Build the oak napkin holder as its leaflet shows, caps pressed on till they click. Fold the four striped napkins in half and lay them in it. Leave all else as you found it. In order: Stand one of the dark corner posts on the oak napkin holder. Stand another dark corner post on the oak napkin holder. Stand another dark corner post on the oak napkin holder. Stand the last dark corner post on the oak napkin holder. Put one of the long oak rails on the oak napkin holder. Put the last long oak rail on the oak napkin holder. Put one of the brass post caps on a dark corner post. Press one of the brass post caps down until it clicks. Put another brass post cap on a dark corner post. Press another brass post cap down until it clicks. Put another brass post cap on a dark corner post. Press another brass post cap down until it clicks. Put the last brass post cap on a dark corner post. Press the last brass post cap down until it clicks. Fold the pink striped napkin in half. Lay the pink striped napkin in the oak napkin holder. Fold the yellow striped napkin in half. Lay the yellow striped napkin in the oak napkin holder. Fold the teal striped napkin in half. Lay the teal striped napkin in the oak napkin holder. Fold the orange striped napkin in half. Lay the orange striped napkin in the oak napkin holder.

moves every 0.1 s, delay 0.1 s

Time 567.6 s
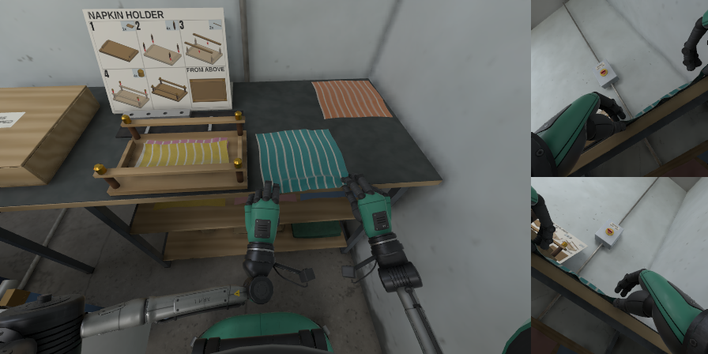C553 R555617328480542588491409541011t515548624i524574625m506574625r490540566l479539559e567596196 L504617325507542590497591458003t515452624i524434625m506434625r490459566l479461560e421596250 E496544

Ri500497500m500495500 Li500505500m500505500
Ri500497500 Li500505500m500505500
Ri500496500m500495500 Li500505500m500505500
Rm500495500 Li500506500m500505500
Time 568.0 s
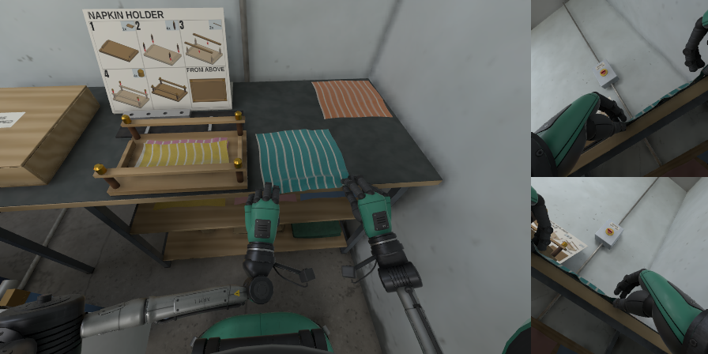C553 R555617328480542588491409541006t515548624i523570625m506569625r490540566l479539559e567596196 L504617325507542590497591458000t515454625i524439626m506440626r490459566l479461560e421596250 E496544

Ri500497500m500495500 Li500507500m500506500
Ri500496500m500495500 Li500507499m500506499
Rm500495500 Li499508499m500507499
Ri500496500m500495500 Li499508498m500508499
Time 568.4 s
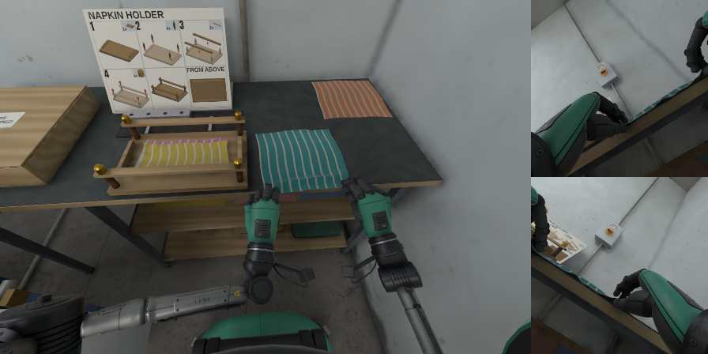C553 R555617328480542588491409541001t515548624i523566625m506563625r490540566l479539559e567596196 L504617325507542591497591458000t515456626i525444627m507444627r490459566l479461560e421596250 E496544

Ri500496500m500495500 Li499508498
Ri500496500m500495500 Lt501487496i498507498m499506497r500500499l500500499
Ri500496500m500495500 Lt502478492i497509496m499509494r500500497l501500497
Ri500496500m500494499 Lt502471489i495512495m498512492
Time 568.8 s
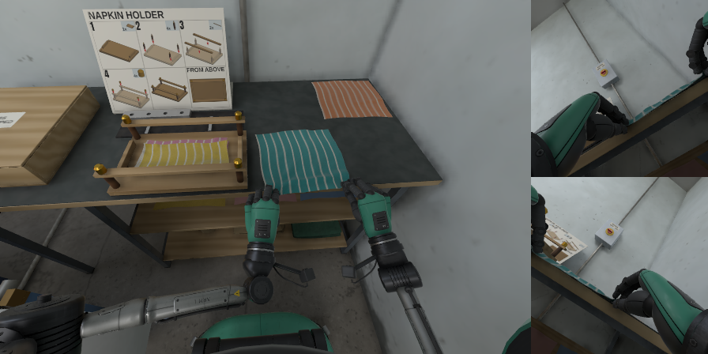C553 R555616328480542588491409541000t515547625i524561625m506558626r490540566l479539559e567596196 L504617325507542591497591458000t515458626i525448626m507446627r490459566l479461559e421596251 E496544

Ri500495500m500494499 Lr500500497
Ri500495500m500494499 Li496513495r500500497l501500497
Ri500494500m500494499
Ri500494500m500493499 L500500501r500500497
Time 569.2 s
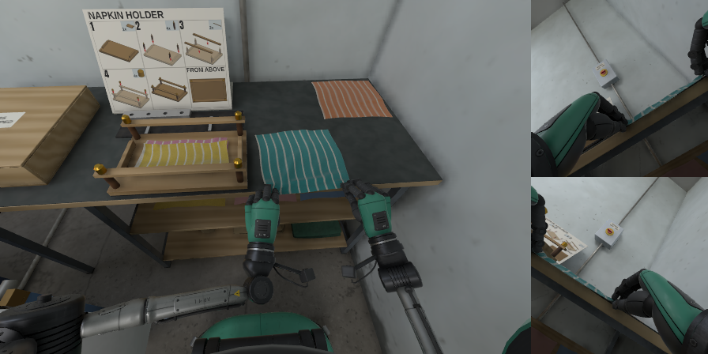C553 R555616328480542588491409541000t515545625i524558626m506555626r490540566l479539559e567596196 L504617325507542591497591458000t514455625i523447626m505446626r490460563l479461557e421596251 E496544

Ri500493499m500493499 Lr500500497l500500498
Ri499492499m500498499 Ll500500498
Rt500509497i499495498m499495497 Lr500499497l500499498
Rt501518494i497493497m499491495r500500497l500500498
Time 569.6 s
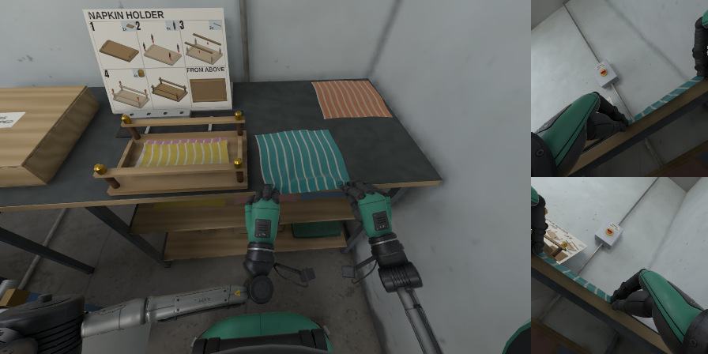C553 R555616328480542588491409541000t516543626i525551626m507552627r490540566l479539559e567596196 L504617325507542591497591458000t514455625i524448626m505446626r491460559l479461553e421596251 E496544

Rt502525490i497491496m498487493 Ll500499499
Rt503526489i497491496m498486493r500500497l500500497 Lr499499499l500499499
Rt503526489r500500497
Ri497492496r500500497l501500498 Lr499499499l500499499
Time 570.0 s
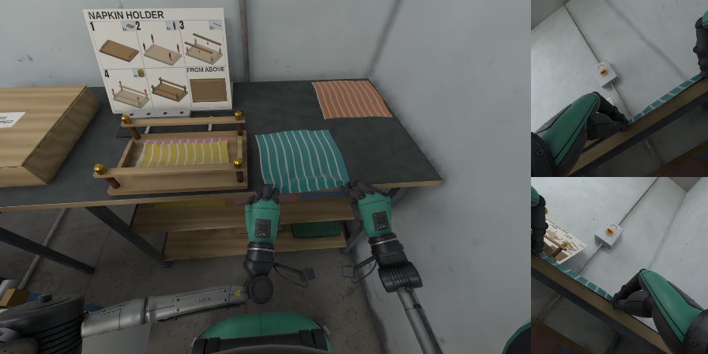C553 R555616328480542588491409541000t514545625i524548625m505550626r490540563l479539557e567596196 L504617325507542591497591458000t514455625i524448626m505446626r490459557l479460552e421596251 E496544

Rr500500497l501501498 Lr500499499
Rr500500497l501501498
Rl500500498 Lr500499499l500499500
Rr500501497l500500498
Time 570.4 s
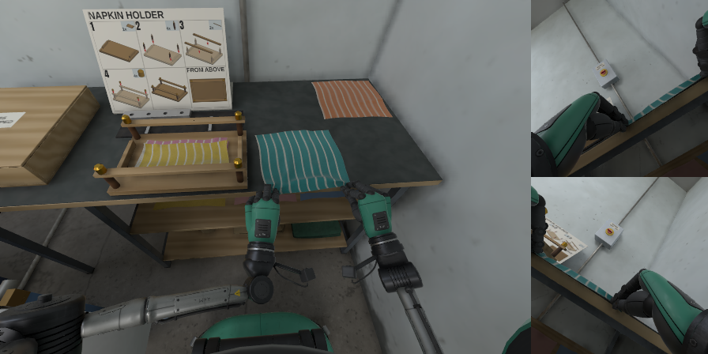C553 R555616328480542588491409541000t516544625i523548625m508550626r490540560l479540555e567596196 L504617325507542591497591458000t514455625i524448626m505446626r490458556l478459551e421596251 E496544

Rl500500498
R499499501 L500499500
R500497501499500500500r499501499l500501498 L500497500499500500500
R500495501r499501499 L500494500
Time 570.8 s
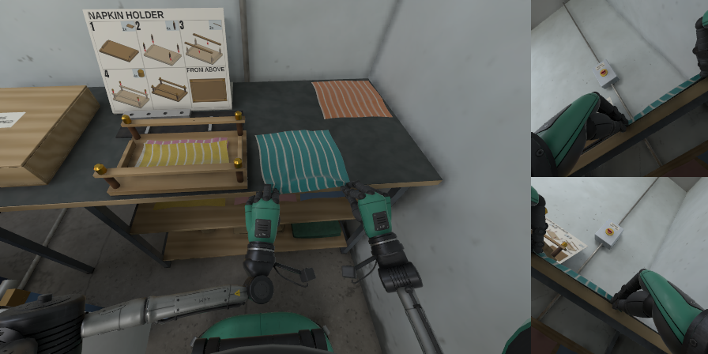C553 R555616328480542588491409541000t516544625i523548625m507550626r491541557l479540552e567596196 L504617325507542591497591458000t514455625i524448626m505446626r490457556l478458551e421596251 E496544

R500493501498500500500 L500492500498500500500
R500492501498500499500r500501499l500501500 L500490501498500500500
R500489503497500499500r500502499l500501500 L500489502497500500500
R501486505495500499500 L501486504495500500500
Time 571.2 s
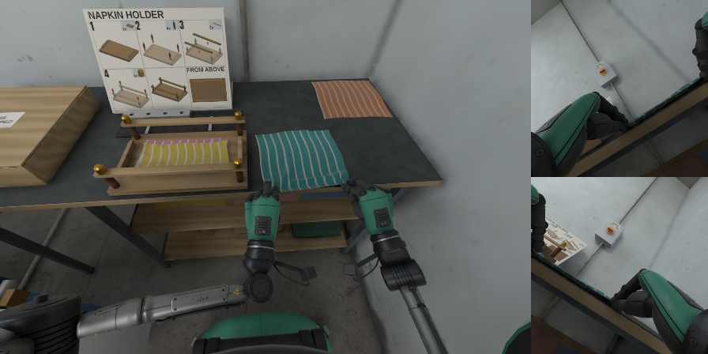C553 R555614328480545587490410543000t516544625i523548625m508550626r490542556l478541551e569595195 L504614325507544589497590456000t514455625i524448626m505446626r490457556l478458551e420595250 E496544

R500483507494500499500 L500483507494500501500
R500483508493500498500 L500482509493500501500
R500482509493500498500 L500483509493500501500e496495508
R500482510493500498500 L500483508493500500500
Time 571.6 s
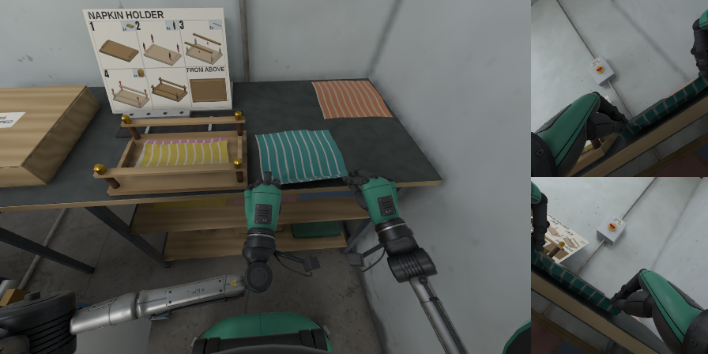C553 R555608331481552583489415551000t516544625i523548625m508550626r490543556l478542551e577593197 L505608328506552585496586449000t514455625i524448626m505446626r490457556l478458551e419594251 E496544

R500482510493500499500 L500482509493500500500
R500482509494500499500 L500482509493500500500
R500482509495500499500 L500482509495500501500
R499482510496500499500 L499482509496501501500
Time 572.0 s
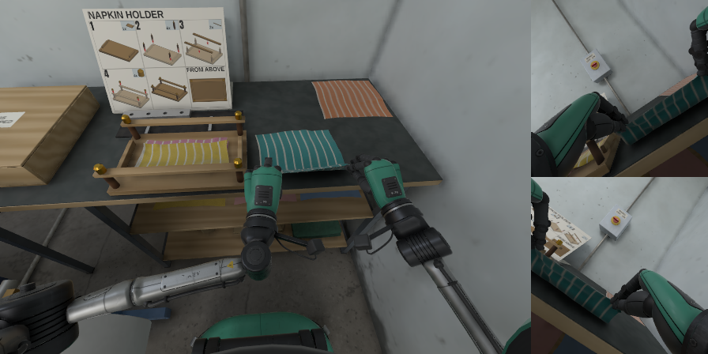C553 R555601334482560578487420559000t516544625i523548625m508550626r490543556l478542551e590590202 L505602331506560580496580440000t514455625i524448626m505446626r490457556l478458551e418593255 E496544

R499481510497500499500 L499482510497500500500
R499481510497500499500 L499481510497500500500
R500482509 L499482509497500500500e501494510
R500485508498500499500 L499485508e499494510
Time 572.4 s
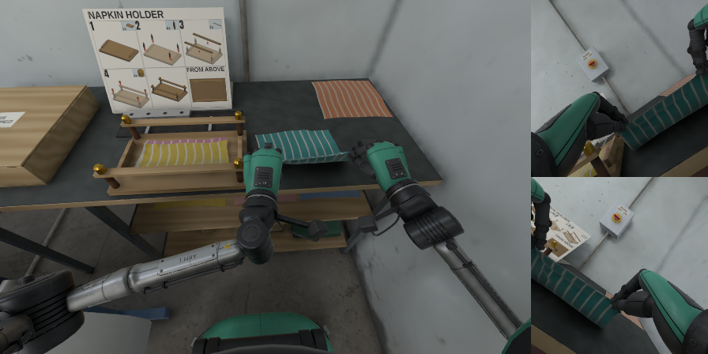C553 R555594338483565574486424563000t516544625i523548625m508550626r490543556l478542551e599587210 L504594335506564576496577436000t514454625i524448626m505446626r490457556l478458551e419591258 E496544

R499487507 L499488507499500500500
R499491505498501500500 L499491505499500500500
R500493503 L499493503499500500500
hold
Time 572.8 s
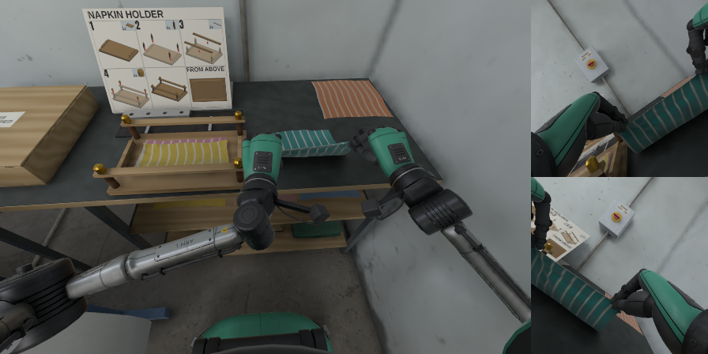C553 R554589341484567573485425565000t516544625i523548625m508550626r490543556l478542551e604584215 L504589338506566575495575434000t514454625i524448626m505446626r490457556l478458551e419589261 E496544

L500499500
Lt503476490
hold
R500499501 L500499501
